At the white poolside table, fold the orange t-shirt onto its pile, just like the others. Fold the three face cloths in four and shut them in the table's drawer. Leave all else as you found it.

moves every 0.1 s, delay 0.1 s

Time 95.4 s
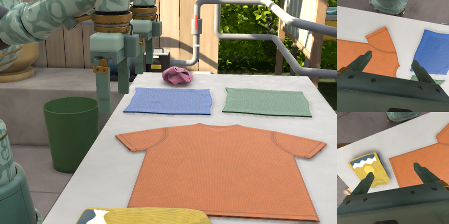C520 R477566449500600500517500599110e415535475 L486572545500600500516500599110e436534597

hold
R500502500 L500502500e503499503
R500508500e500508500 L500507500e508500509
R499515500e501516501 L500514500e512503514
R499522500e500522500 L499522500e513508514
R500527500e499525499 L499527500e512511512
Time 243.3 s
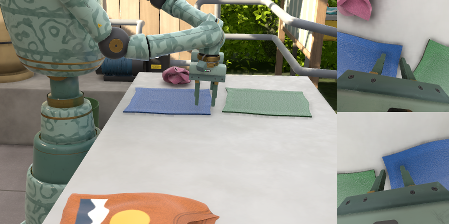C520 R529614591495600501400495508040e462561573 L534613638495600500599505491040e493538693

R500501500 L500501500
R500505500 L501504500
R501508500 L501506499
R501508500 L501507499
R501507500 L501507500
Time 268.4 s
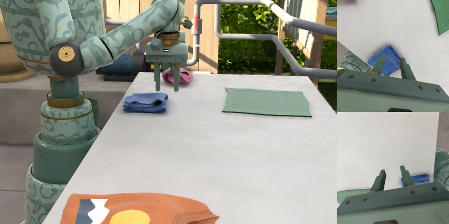C520 R499591555500600500400500509041e438563528 L504590612500600499557500418040e499527683

L507500511501493500500
hold
L500500500
hold
L500499502
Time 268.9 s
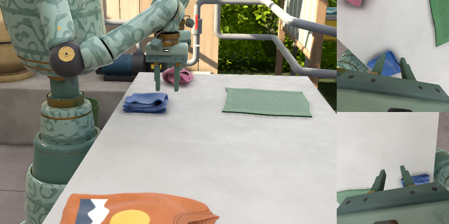C520 R499591555500600500400500509041e438563528 L507590616500600500564500424040e500526688

L501497509500496500500
L501495516500492500500
L502494522500489500500
L502493526500487500500
L502493528500486500500e497496527
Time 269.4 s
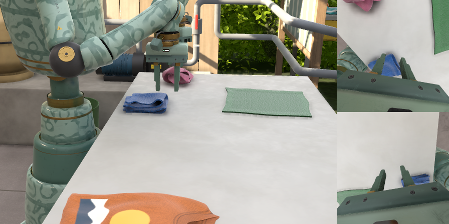C520 R500591555500600500400500509041e438563528 L507588624500600500573500432040e500524694

L502493529500486500500
L503494530500486500500
L503494531501485500500
L503494531501484501500
L503495531500485501500
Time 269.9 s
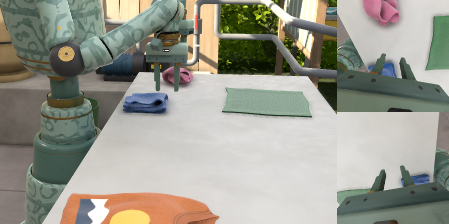C520 R499591555500600500400500509041e438563528 L508585639500600500589499454040e497521709

L503496531500485500500
L503497531501485500500
L503497529501486500500
L502498527500488500500
L502499524500489500500
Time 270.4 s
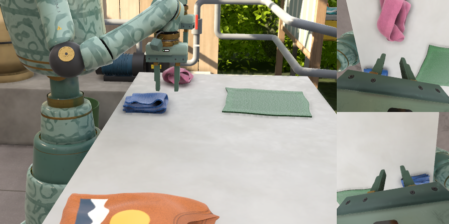C520 R499591555500600500400500509041e438563528 L510583655500600500598500480040e492517723

L502499521501490500500
L501499512501494500500
L500500504
hold
hold
B500501501
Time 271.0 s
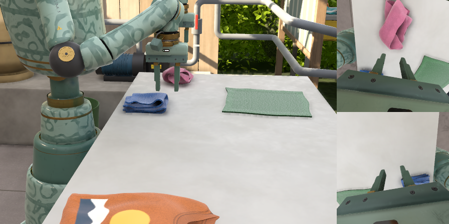C520 R499591555500600500400500509041e438563528 L511583662500600500600500491040e488515730

B500507509
B499519522
B497532536
L500500505 B496540545
B496541548
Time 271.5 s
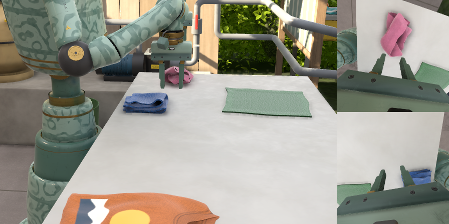C520 R504592566500600501400500503041e444563537 L508583674500600501600500497040e482515742

B497537543
B498528532
B499515517
hold
hold
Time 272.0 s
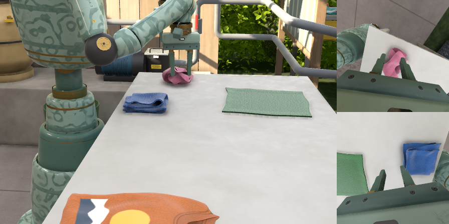C520 R510591598500600499401500490041e455563559 L500583705500600500599500510040e465515767

hold
hold
hold
hold
hold
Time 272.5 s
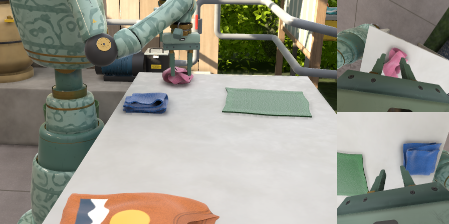C520 R510591597500600500401500490041e455563559 L500583705500600500600500510040e465515767

hold
R501500499499499499500
R503501497497496498500
R506502494495493496500
R510502492493490494500
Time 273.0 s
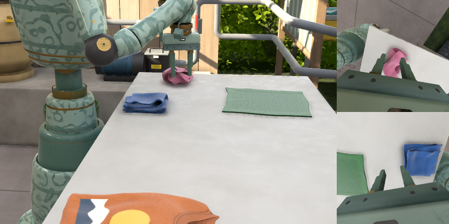C520 R510591596501600498401501487041e455563559 L500583704500600500600500510040e465515767

R513503490490486493500
R516502488487482491500
R520500486484479490500
R523498486481476489500e500500499
R527494487478472488500e499500500
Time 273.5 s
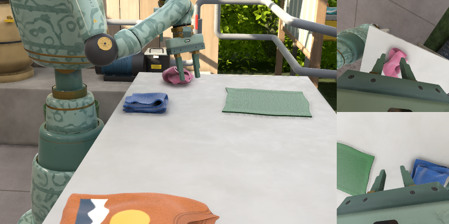C520 R518593591518597481409509459041e455562558 L500583704500600500600500510040e465515767

R529490490474469488500e498500499
R531486494471466488500e499499498
R532481500467464488500e499499498
R532476508464461488500e498499497
R530471518460459488500e498499497
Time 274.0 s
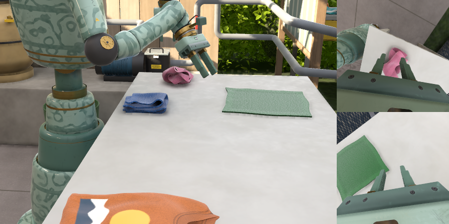C520 R534587587555574461449493414041e455562557 L500583704500600500600500510040e465515767

R526468529456458487500e498500497
R522465539454459485500e499499496
R519457546456462480500e501496494
R516446549463466475500e505492491
R511438550469468472500e508490488
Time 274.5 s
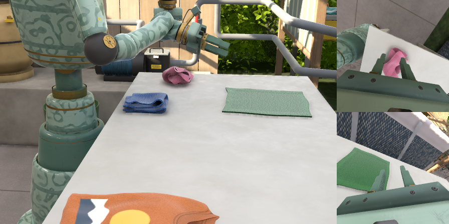C520 R547570603594526478502431427041e455561555 L500583704500600500600500510040e465515767

R502440553471468471500e509488487
R491446558470468471500e509487487
R479456562471468473500e510487489
R471466564472467476500e512488491
R464477562472467477500e513488492
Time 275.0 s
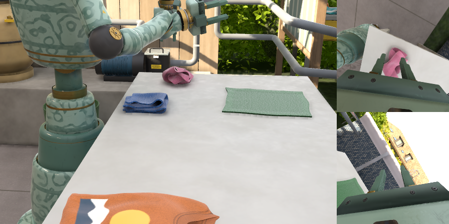C520 R546542632591478534488405473041e460556550 L500583704500600500600500510040e465515767

R458489557471468478500e513487493
R454500550470470479500e512486494
R452511541469471479500e512486494
R453520532469472480500e511487494
R456529521468474482500e511488495
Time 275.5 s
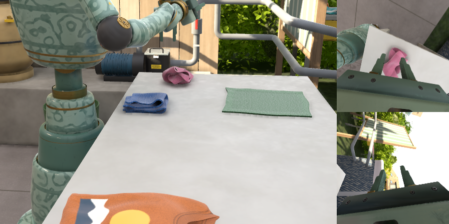C520 R524538660547482587454411507041e466549547 L500583704500600500600500510040e465515767

R459533512469476482500e510488495
R466538502469478483500e510488496
R472540493469480484500e509487496
R478540484470482485500e508487495
R484538478471483486500e508488496
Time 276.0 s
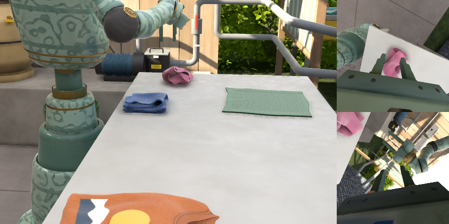C520 R504556664508527596422442523041e471543545 L500583704500600500600500510040e465515767

R490535474473485487500e508489497
R495532471474487487500e507490497
R499527470476489488500e506491498
R502523470477490489500e505491498
R504519471479492491500e505492499
